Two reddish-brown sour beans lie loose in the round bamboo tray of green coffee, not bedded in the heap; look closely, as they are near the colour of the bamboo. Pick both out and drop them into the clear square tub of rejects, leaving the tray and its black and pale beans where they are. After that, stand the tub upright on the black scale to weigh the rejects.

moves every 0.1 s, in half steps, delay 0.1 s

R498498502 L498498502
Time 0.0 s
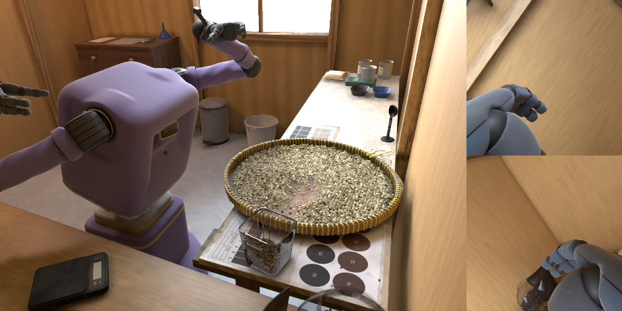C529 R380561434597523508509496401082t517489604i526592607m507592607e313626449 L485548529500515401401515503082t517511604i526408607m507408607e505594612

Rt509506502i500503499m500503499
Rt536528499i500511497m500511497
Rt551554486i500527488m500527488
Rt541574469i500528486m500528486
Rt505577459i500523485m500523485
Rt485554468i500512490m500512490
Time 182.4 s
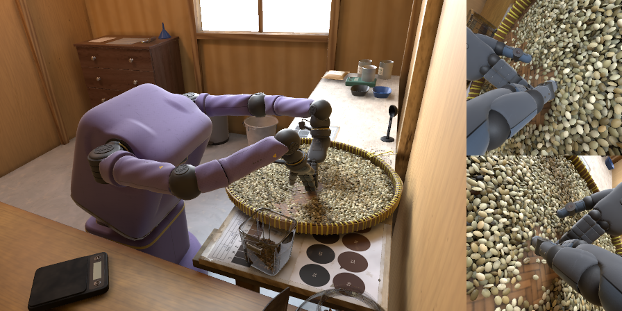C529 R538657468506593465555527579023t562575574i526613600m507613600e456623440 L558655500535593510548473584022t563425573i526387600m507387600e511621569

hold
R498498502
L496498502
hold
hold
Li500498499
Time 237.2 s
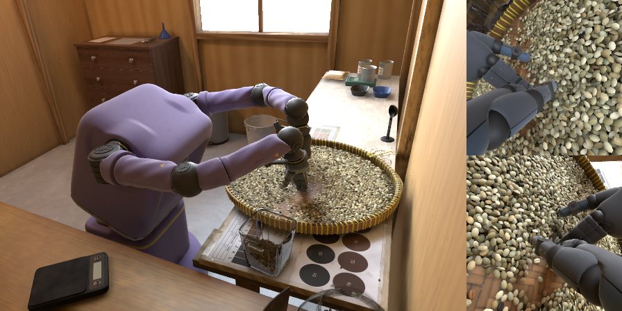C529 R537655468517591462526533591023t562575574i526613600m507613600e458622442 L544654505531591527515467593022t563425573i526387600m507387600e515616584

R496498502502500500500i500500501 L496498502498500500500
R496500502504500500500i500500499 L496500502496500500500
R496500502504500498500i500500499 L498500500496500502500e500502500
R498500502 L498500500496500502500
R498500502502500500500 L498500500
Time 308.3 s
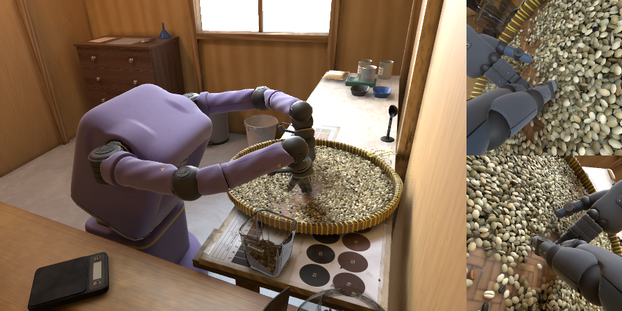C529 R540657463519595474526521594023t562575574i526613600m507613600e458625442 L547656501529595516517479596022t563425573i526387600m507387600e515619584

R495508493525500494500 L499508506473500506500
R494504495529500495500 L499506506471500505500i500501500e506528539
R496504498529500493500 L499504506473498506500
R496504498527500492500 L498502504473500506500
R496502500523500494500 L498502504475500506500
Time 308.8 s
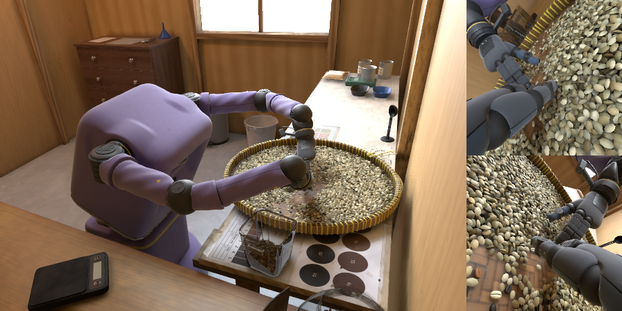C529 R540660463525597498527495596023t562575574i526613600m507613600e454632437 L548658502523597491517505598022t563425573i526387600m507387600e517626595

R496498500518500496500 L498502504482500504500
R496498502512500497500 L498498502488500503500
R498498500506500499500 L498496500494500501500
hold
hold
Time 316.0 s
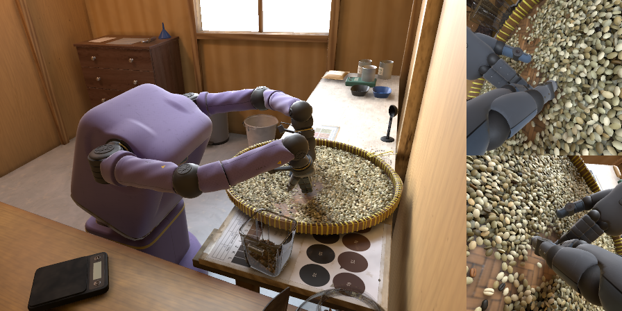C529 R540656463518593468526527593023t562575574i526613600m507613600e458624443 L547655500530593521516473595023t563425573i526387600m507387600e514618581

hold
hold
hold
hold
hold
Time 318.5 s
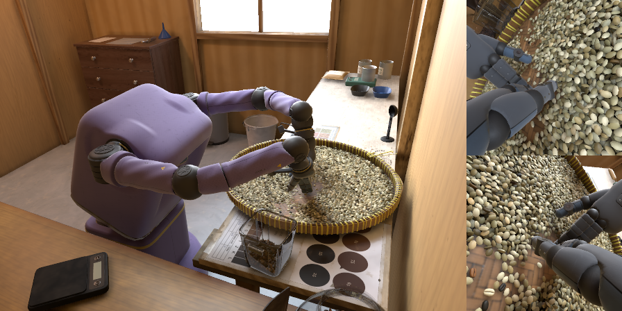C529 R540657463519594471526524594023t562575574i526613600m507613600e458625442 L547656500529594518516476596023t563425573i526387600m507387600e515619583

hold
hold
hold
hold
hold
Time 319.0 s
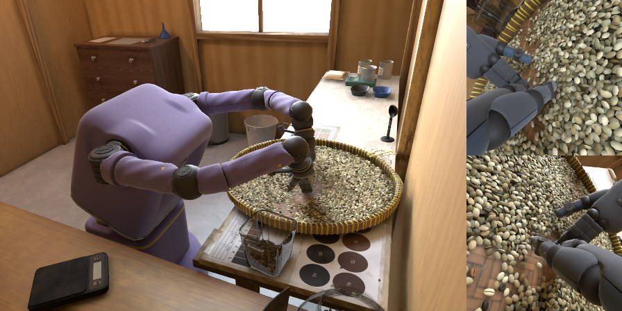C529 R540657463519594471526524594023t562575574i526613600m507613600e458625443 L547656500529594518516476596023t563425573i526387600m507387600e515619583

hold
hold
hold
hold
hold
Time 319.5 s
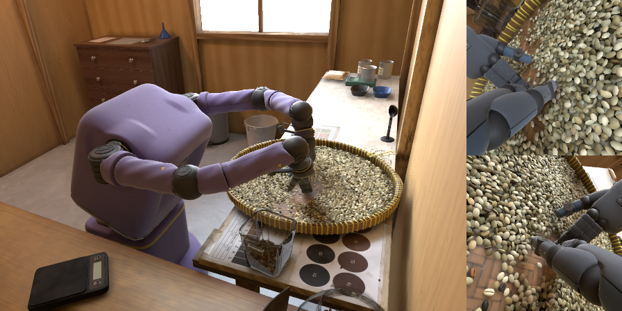C529 R540657463519594471526524594023t562575574i526613600m507613600e458625442 L547656500529594518516476596023t563425573i526387600m507387600e515619583

hold
hold
hold
hold
hold
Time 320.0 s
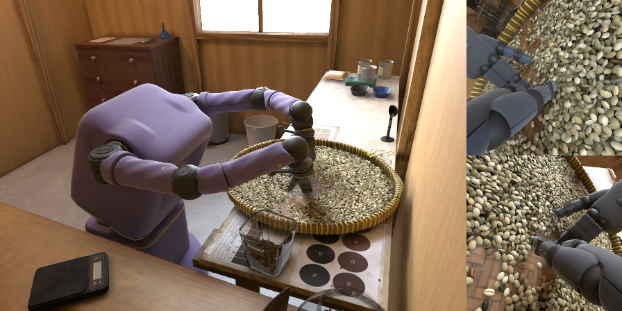C529 R540657463519594471526524594023t562575574i526613600m507613600e458625442 L547656500529594518516476596023t563425573i526387600m507387600e515619583

hold
hold
hold
hold
R496496502
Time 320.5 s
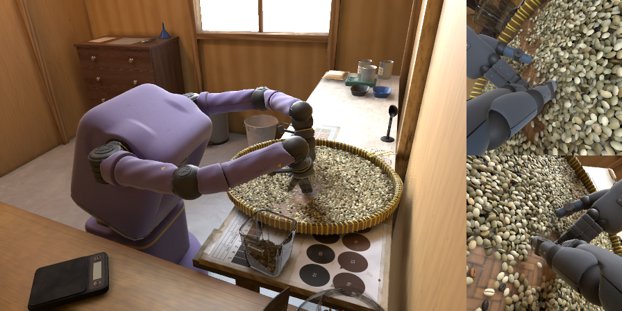C529 R540657463519594471526524594023t562575574i526613600m507613600e458625442 L547656500529594518516476596023t563425573i526387600m507387600e515619583

R494494501 L498494502
hold
R496494502 L498494500
L498494500
hold
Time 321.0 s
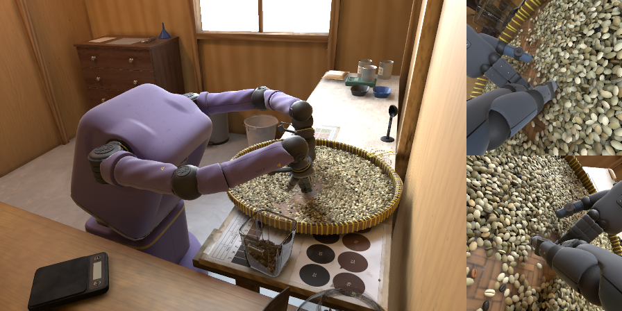C529 R540657463519594471526524594023t562575574i526613600m507613600e458625442 L547655500529594518516476596023t563425573i526387600m507387600e515619583

hold
hold
hold
hold
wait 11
R496498496504500498500 L500496504
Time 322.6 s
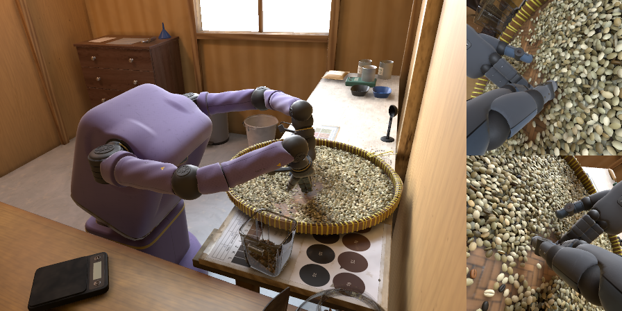C529 R540656463519594471526524594023t562575574i526613600m507613600e458625442 L547655500529594518516476596023t563425573i526387600m507387600e515619582

R497500492508500499500
R497500490506500499500 L500496504e498498496
R497500492504500498500 L500498504
hold
hold
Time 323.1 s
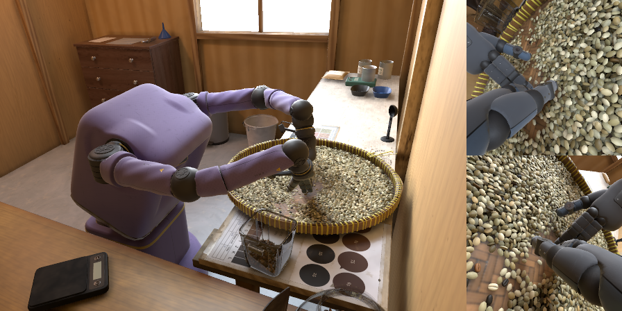C529 R540657461520595476526519595023t562575574i526613600m507613600e457626441 L548655501529594518516476596023t563425573i526387600m507387600e515618583

hold
hold
hold
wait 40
R494496503498500500500 L496498502
R489496505 L494498503
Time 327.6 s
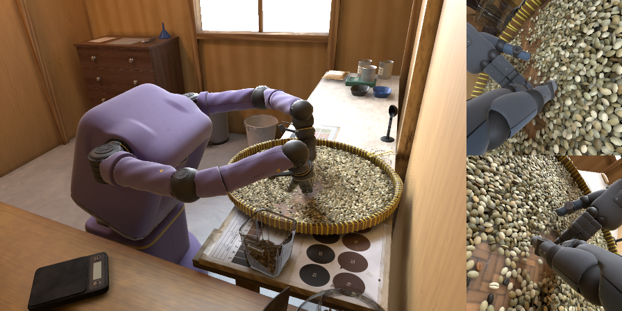C529 R540657461520595476526519595023t562575574i526613600m507613600e457626441 L548655501529594518516476596023t563425573i526387600m507387600e515618583

R489496507496500502500 L492498503
R489496507494500501500 L492500503
R493496507
R495498506496500500500
R500500504 L500498500
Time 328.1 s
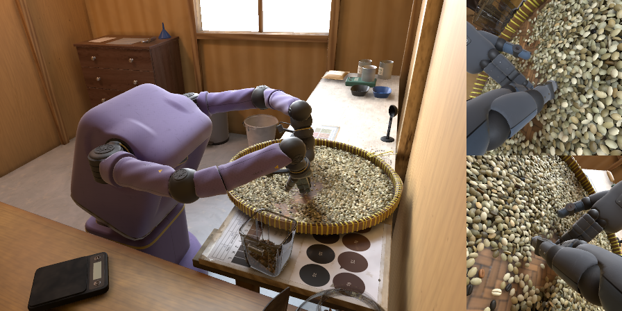C529 R538657462519594472526522594023t562575574i526613600m507613600e456625440 L547656501529594518516476596023t563425573i526387600m507387600e515618584

R502498502 L502498500
R504498500 L502498500
R504496498 L504498500
R504496498 L504498500
R504498500 L502496500
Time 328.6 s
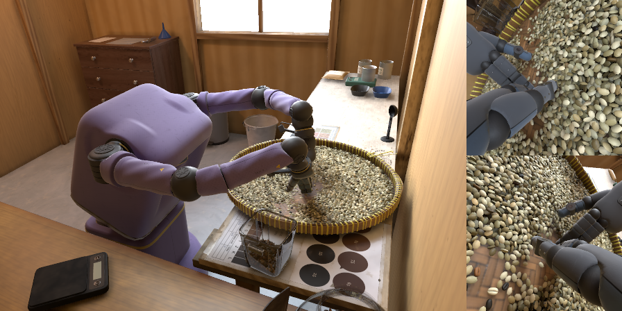C529 R540657462519594471526523594023t562575574i526613600m507613600e457625441 L548656501529594518516476596023t563425573i526387600m507387600e515619583

L500496500
hold
R496496500
hold
hold
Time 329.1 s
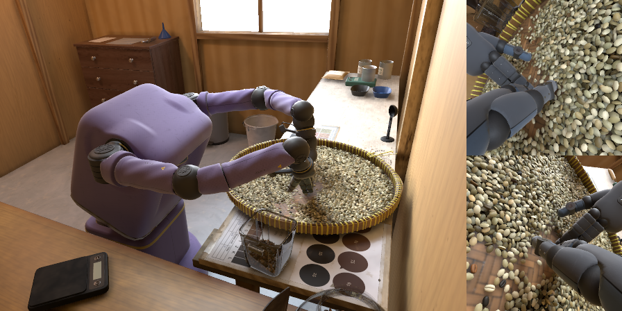C529 R540657462519594471526523594023t562575574i526613600m507613600e458625443 L548656501529594518516476596023t563425573i526387600m507387600e515619583

hold
hold
hold
hold
hold
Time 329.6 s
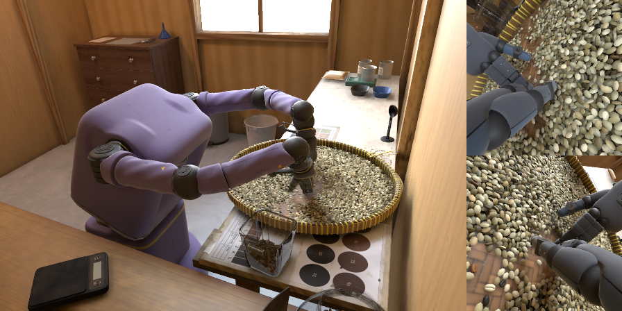C529 R540657462519594471526523594023t562575574i526613600m507613600e458625443 L548656501529594518516476596023t563425573i526387600m507387600e515619583

hold
hold
hold
hold
hold
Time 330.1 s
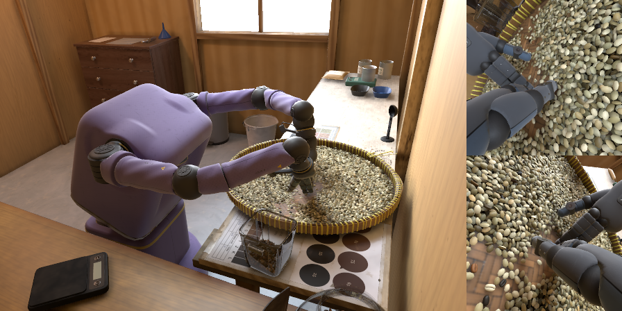C529 R540657462519594471526523594023t562575574i526613600m507613600e458625443 L548656501529594518516476596023t563425573i526387600m507387600e515619583

hold
hold
hold
hold
hold
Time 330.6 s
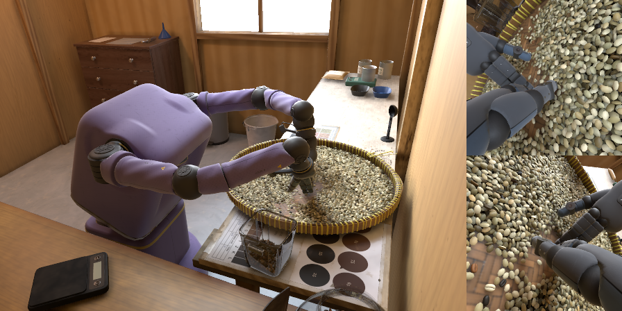C529 R540657462519594471526523594023t562575574i526613600m507613600e458625443 L548656501529594518516476596023t563425573i526387600m507387600e515619583

hold
hold
hold
hold
hold
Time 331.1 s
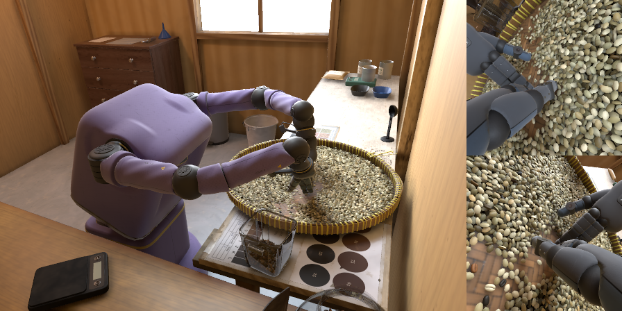C529 R540657462519594471526523594023t562575574i526613600m507613600e458625443 L548656501529594518516476596023t563425573i526387600m507387600e515619583

hold
hold
hold
hold
hold
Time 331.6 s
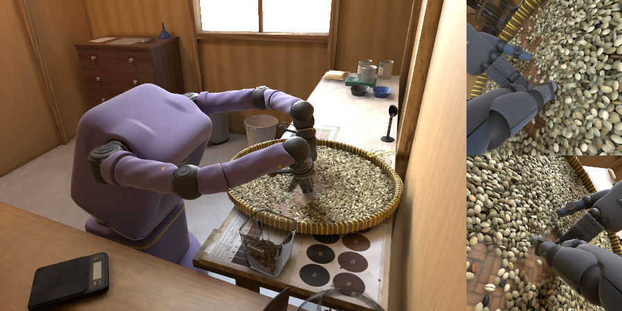C529 R540657462519594471526523594023t562575574i526613600m507613600e458625443 L548656501529594518516476596023t563425573i526387600m507387600e515619583

R496498504 L496498500
hold
R498498504 L496498498
L496498498
R498498504
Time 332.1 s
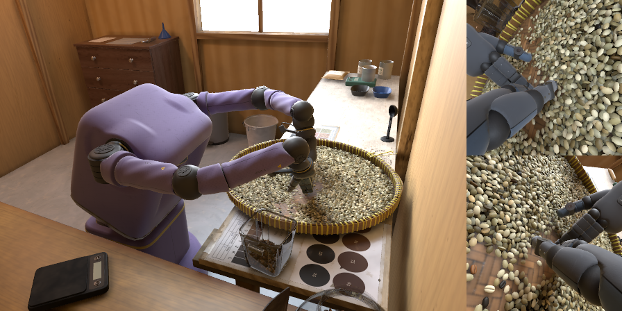C529 R540657463519594471526523594023t562575574i526613600m507613600e458625443 L548656501529594518516476596023t563425573i526387600m507387600e515619582

R498496504 L498498500
hold
L496498500
R496498502 Li500499500
hold
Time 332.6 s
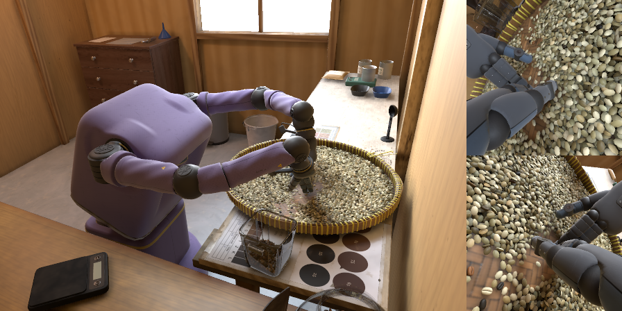C529 R541657463519594471526523594023t562575574i526613600m507613600e458625443 L548656500529594518516476596022t563425573i526387600m507387600e515619582

hold
hold
Li500499499
Ri500500499
R496500502504500500500 L498500502496500502500
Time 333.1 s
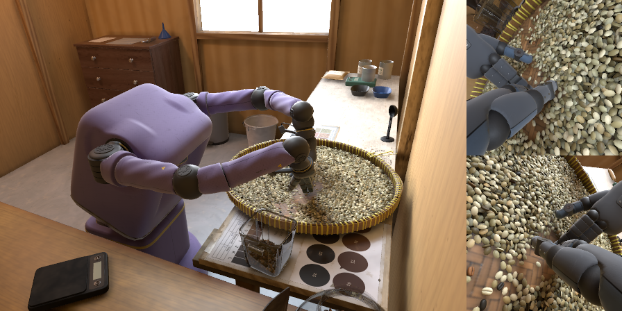C529 R541657463519594472526523594023t562575574i526613600m507613600e458625443 L548656500529594518516476596022t563425573i526387600m507387600e515619582

R496500500508500499500i500501499 L500502504492500501500
R496502498510500497500 L500502504490500501500i500498499
R496502498512500497500 L498502504488500503500
R496502498514500495500 L499504506484500504500i500499499
R496504498518500496500 L499504506482500504500
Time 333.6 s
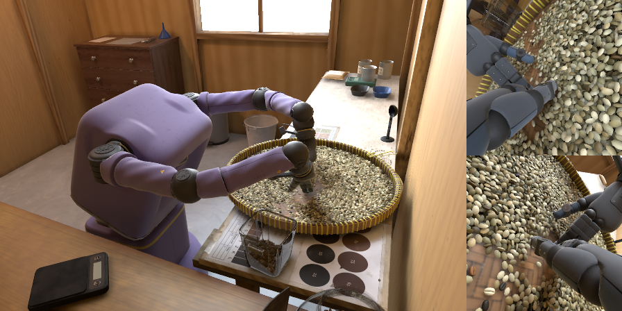C529 R541658463520596479526515595023t562575574i526614600m507614600e457627441 L548657500527596511517484597023t563425573i526386600m507386600e516621586

R494504495520500496500 L499504506480500504500i500501500
R496504498520500496500 L498502504480500504500
R496502498518500496500 L498502504480500504500
R496500498518500496500 L498502502482500504500e502520520
R496500500518500496500e496512496 L498502502484500504500
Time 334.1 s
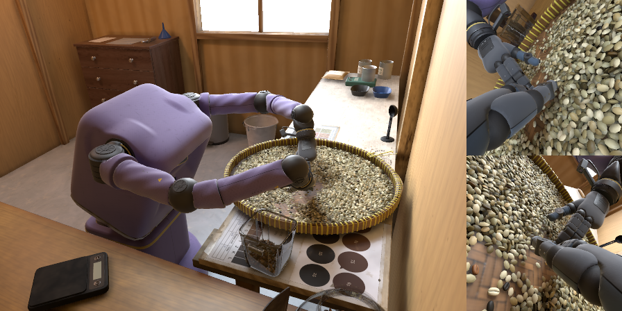C529 R541660462524597497526497596023t562575574i526614600m507614600e455632438 L548659501523597492517504598022t563425573i526387600m507387600e517628595

R496500500516500496500 L498500502484500502500
R496498500512500497500 L498498504486500503500
R496498502508500497500 L498496502490500503500
R496498502504500498500
L498498500
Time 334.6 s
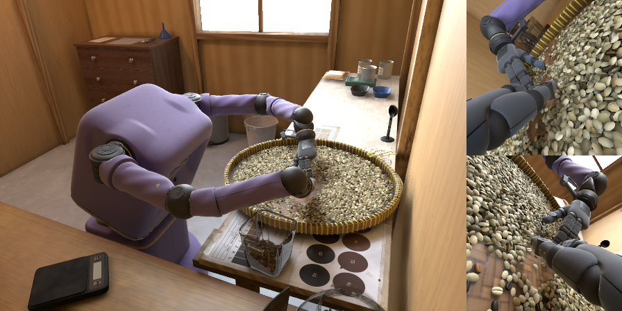C529 R540660462527596510526483595023t562575574i526614600m507614600e453635435 L548659501520596479517518597022t563425573i526387600m507387600e518632600

hold
hold
hold
hold
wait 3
R496492500492500501500 L498492502508500497500
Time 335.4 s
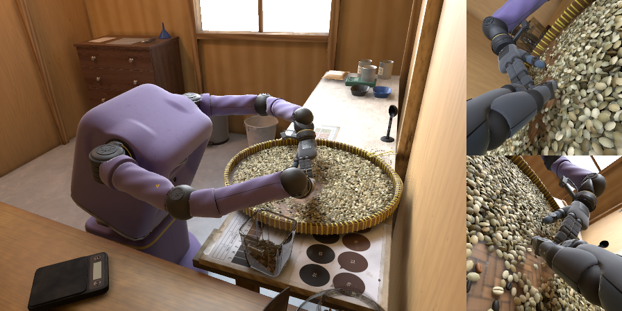C529 R540661462527596511526482595023t562575574i526614600m507614600e453636435 L548659501520596479517518597022t563425573i526387600m507387600e518632600

R496488500482500504500 L498488504519500494500
R496484500473500506500 L498486504527500494500
R496486500469500507500 L500486504531500495500
R496486502469500507500 L498486500531500493500
R497488506471500505500 L496486498529500493500
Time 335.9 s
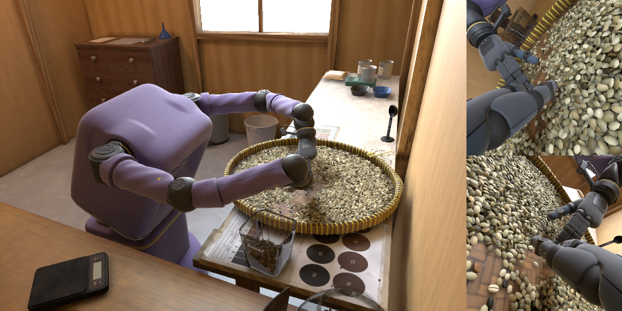C529 R540658461523597493526501596023t562575574i526614600m507614600e455630438 L548657502524597497517499598022t563425573i526387600m507387600e517625594

R497488508473500506500 L496488496527500492500
R497490508477500506500 L496490496523500494500
R498494504488500503500 L496492498512500497500
R496498504496500500500 L496496500504500498500
R496496502
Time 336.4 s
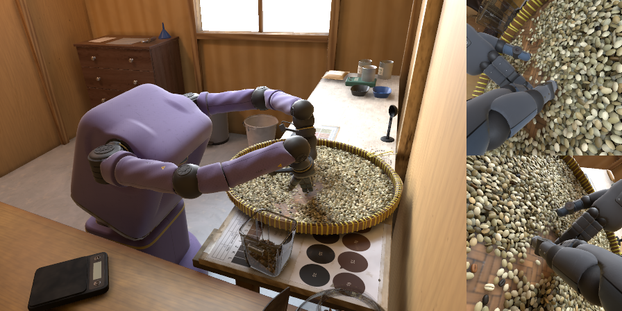C529 R540656462518594472525523594023t562575574i526614600m507614600e458624443 L548655501529594518517477596022t563425573i526387600m507387600e515619583

L498496502
hold
hold
hold
hold
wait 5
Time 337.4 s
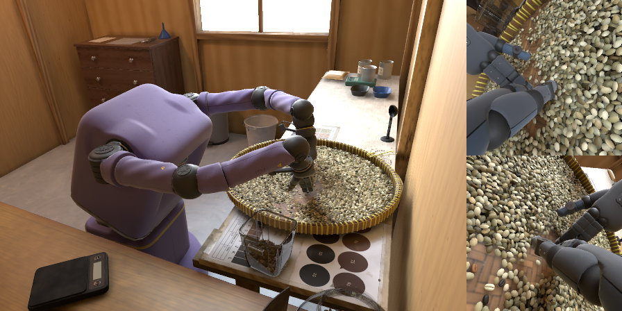C529 R540656462519594472526523594023t562575574i526614600m507614600e458624443 L548655501529594518516476596022t563425573i526387600m507387600e515619583

R496504502504500500500 L498498500502500500500
R496508502506500499500 L498500500
R498506500 L498500500502500498500
R500500502 L500500500
R502498502 L502498500
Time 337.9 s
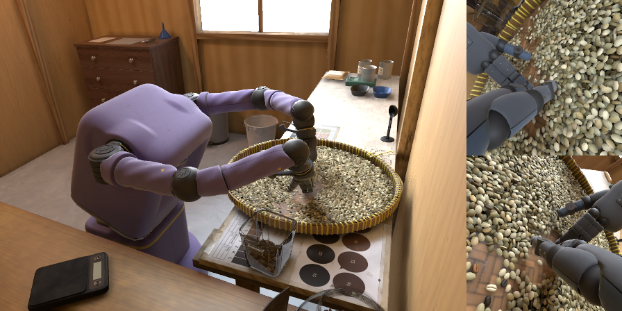C529 R540658462519595474526520594023t562575574i526614600m507614600e458626442 L548655501529594519516475595022t563425573i526387600m507387600e515619582

R504498500 L504498500
L500498500
hold
hold
hold
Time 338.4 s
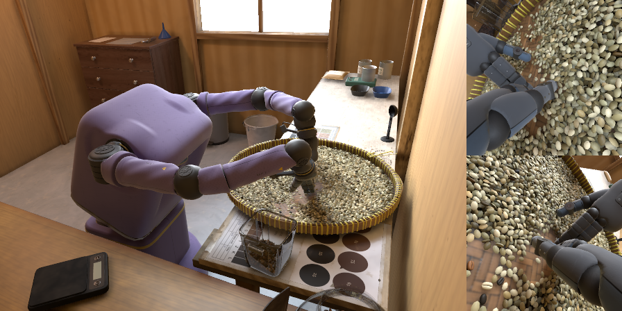C529 R542658462519595474526520594023t562575574i526614600m507614600e459625444 L549655501530593520516475595022t563425573i526387600m507387600e515619581

hold
hold
hold
Li500499500
hold
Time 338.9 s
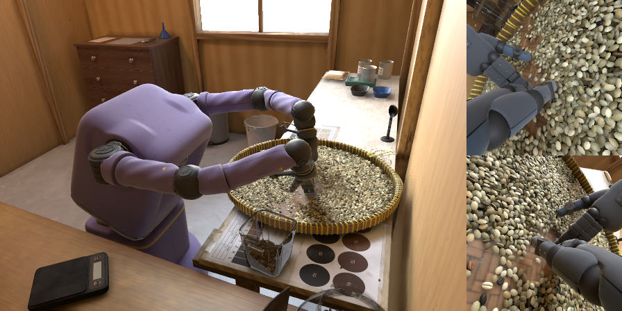C529 R542658462519595474526520594023t562575574i526614600m507614600e459625444 L549656501530593519516475595022t563425573i526387600m507387600e515619581

hold
hold
hold
hold
R496498504 L496498500
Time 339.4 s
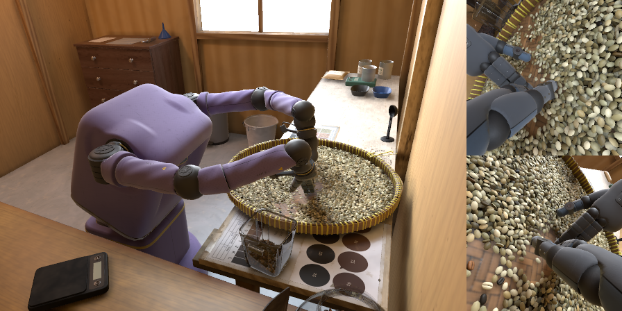C529 R542658462519595474526520594023t562575574i526614600m507614600e459625444 L549655501530593519516475595023t563425573i526386600m507386600e515619582

hold
R496496504 L496496498i500501500
hold
hold
R498498504 L498498500
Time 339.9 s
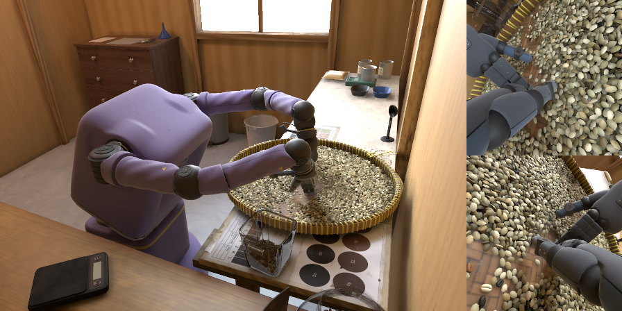C529 R541658463519595474526520594023t562575574i526614600m507614600e459625443 L549655500530594520516475595022t563425573i526387600m507387600e515619581

hold
Li500499500
hold
hold
R496498502 Li500499499
